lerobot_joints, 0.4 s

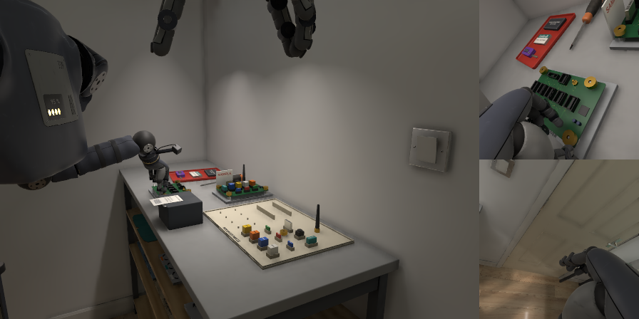R joints 118 73 -77 131 91 -95 58, 400 -270 454, 0 0 -100, 100 0 0, 96, tips 15 -12 123, 21 106 124, 4 106 125, -13 107 122, -28 104 102. L joints -37 12 48 125 6 -79 51, 184 568 52, 1 0 -100, -16 -99 0, 16, tips 15 -26 124, 15 -69 125, 6 -44 71, -10 -39 64, -22 -40 57. Torso joints 819. Base. Camera 390 -574 414, 6 97 -21, 100 -6 0
{"right_j1.pos": 118.3, "right_j2.pos": 73.3, "right_j3.pos": -77.0, "right_j4.pos": 131.4, "right_j5.pos": 91.3, "right_j6.pos": -95.2, "right_j7.pos": 57.9, "right_grip.pos": 100, "right_thumb_x.pos": 15.0, "right_thumb_y.pos": -12.1, "right_thumb_z.pos": 123.1, "right_index_x.pos": 21.1, "right_index_y.pos": 105.6, "right_index_z.pos": 124.2, "right_middle_x.pos": 3.9, "right_middle_y.pos": 106.3, "right_middle_z.pos": 125.3, "right_ring_x.pos": -12.5, "right_ring_y.pos": 106.7, "right_ring_z.pos": 121.6, "right_little_x.pos": -28.1, "right_little_y.pos": 104.4, "right_little_z.pos": 102.2, "left_j1.pos": -36.6, "left_j2.pos": 12.1, "left_j3.pos": 47.9, "left_j4.pos": 124.8, "left_j5.pos": 6.4, "left_j6.pos": -79.0, "left_j7.pos": 51.3, "left_grip.pos": 16, "left_thumb_x.pos": 15.0, "left_thumb_y.pos": -25.7, "left_thumb_z.pos": 124.0, "left_index_x.pos": 15.0, "left_index_y.pos": -68.6, "left_index_z.pos": 125.3, "left_middle_x.pos": 6.0, "left_middle_y.pos": -43.9, "left_middle_z.pos": 70.7, "left_ring_x.pos": -9.8, "left_ring_y.pos": -39.4, "left_ring_z.pos": 64.1, "left_little_x.pos": -21.8, "left_little_y.pos": -39.8, "left_little_z.pos": 56.9, "t1.pos": 819.0, "forward.pos": 0.0, "left.pos": 0.0, "turn_left.pos": 0.0}

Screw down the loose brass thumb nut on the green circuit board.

{"right_j1.pos": 118.3, "right_j2.pos": 73.5, "right_j3.pos": -77.0, "right_j4.pos": 131.4, "right_j5.pos": 91.3, "right_j6.pos": -95.1, "right_j7.pos": 57.8, "right_grip.pos": 100, "right_thumb_x.pos": 14.9, "right_thumb_y.pos": -12.0, "right_thumb_z.pos": 123.1, "right_index_x.pos": 21.1, "right_index_y.pos": 105.6, "right_index_z.pos": 124.3, "right_middle_x.pos": 3.9, "right_middle_y.pos": 106.3, "right_middle_z.pos": 125.3, "right_ring_x.pos": -12.6, "right_ring_y.pos": 106.7, "right_ring_z.pos": 121.6, "right_little_x.pos": -28.2, "right_little_y.pos": 104.3, "right_little_z.pos": 102.2, "left_j1.pos": -22.9, "left_j2.pos": 12.9, "left_j3.pos": 43.0, "left_j4.pos": 119.9, "left_j5.pos": -11.9, "left_j6.pos": -102.8, "left_j7.pos": 75.7, "left_grip.pos": 16, "left_thumb_x.pos": 14.9, "left_thumb_y.pos": -25.5, "left_thumb_z.pos": 124.0, "left_index_x.pos": 14.5, "left_index_y.pos": -67.7, "left_index_z.pos": 125.1, "left_middle_x.pos": 6.3, "left_middle_y.pos": -43.6, "left_middle_z.pos": 74.0, "left_ring_x.pos": -9.8, "left_ring_y.pos": -40.3, "left_ring_z.pos": 65.8, "left_little_x.pos": -20.9, "left_little_y.pos": -39.7, "left_little_z.pos": 59.1, "t1.pos": 819.0, "forward.pos": 0.0, "left.pos": 0.1, "turn_left.pos": 0.0}
